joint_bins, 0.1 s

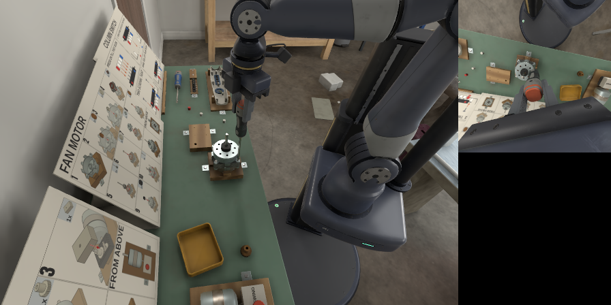R joints 79 6 89 0 85 134, 121 -337 258, 0 0 -100, 55 84 0, 30. Torso joints 442. Base. Camera 592 -210 652, -63 -20 -75, -36 93 5

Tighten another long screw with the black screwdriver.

128 127 127 127 128 100 50 128 128 128 128
